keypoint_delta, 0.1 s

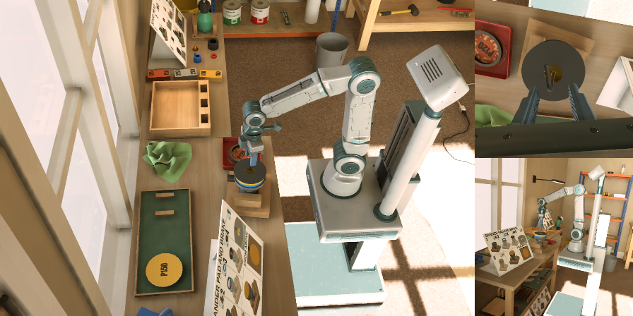R 80 1283 1080, 0 100 1, 31 1 -95, 40. Base. Camera 1530, 2 77 64, 100 -2 0

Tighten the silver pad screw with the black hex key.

R501500500496500499502500501 B500500500
